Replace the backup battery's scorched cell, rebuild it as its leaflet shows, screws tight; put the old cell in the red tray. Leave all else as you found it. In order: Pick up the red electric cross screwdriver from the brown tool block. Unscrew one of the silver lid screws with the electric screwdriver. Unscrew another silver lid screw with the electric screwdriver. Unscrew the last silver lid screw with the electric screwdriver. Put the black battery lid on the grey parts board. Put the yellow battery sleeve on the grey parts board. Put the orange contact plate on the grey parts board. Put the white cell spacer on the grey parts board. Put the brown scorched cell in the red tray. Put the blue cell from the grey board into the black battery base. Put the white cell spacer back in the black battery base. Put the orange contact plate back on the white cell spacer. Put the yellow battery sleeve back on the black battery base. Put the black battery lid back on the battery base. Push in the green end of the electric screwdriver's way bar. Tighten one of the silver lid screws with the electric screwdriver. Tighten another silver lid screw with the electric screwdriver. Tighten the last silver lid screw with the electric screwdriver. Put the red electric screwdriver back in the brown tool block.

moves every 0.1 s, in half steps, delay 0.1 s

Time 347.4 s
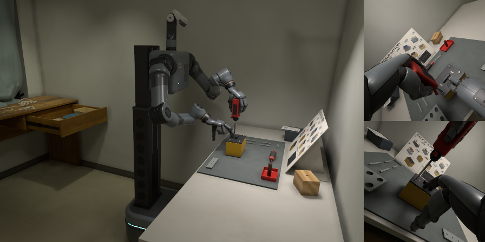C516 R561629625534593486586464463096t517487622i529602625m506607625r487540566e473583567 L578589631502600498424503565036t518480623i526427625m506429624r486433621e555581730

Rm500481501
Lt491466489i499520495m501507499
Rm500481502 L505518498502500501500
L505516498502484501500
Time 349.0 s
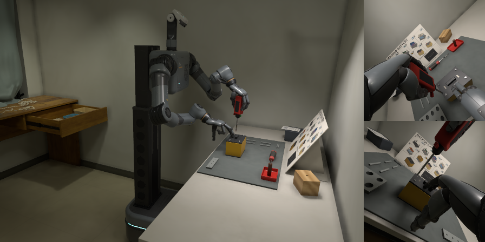C516 R561629625534593486586464463096t517487622i529601625m506606625r487540566e473583567 L582584629502600498417503556035t505479621i526430624m506425625r486433621e556581723

L552502477500524500500
Rm500485502 L528500489500512500500t510468491i499516495
hold
hold
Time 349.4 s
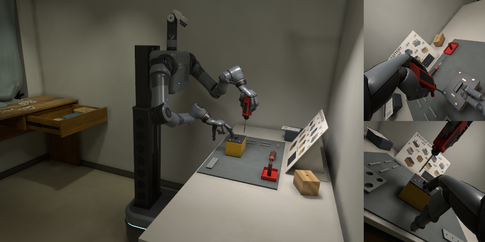C516 R561629625533593486586464463096t517487622i529601625m506606625r487540566e473583567 L592585625501600499428502569035t507479622i526430625m506425625r486434621e560577723

Lt510467490
L503502499
Rm500486502
hold
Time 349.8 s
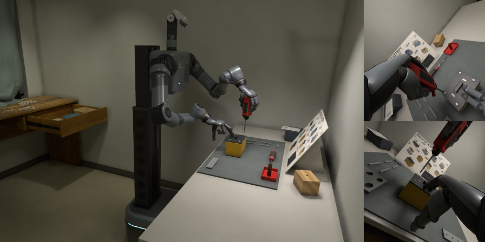C516 R561629625533593486586464463096t517487622i529601625m506606625r487540566e473583567 L592585625502600499428502569036t509479622i526429625m506426625r486435620e560577723

Lt509467490i499518495r500502500
hold
Lt509467490r499501500
Rm500487502 L504500500r499498500
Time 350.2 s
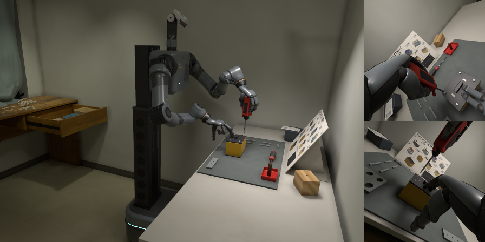C516 R561629625533593486586464463096t517487622i529601625m506606625r487540566e473583567 L592585625502600499428502569036t510480622i526429625m506426625r486435621e560577723

L505502498
hold
Lt509467490r500502499
hold
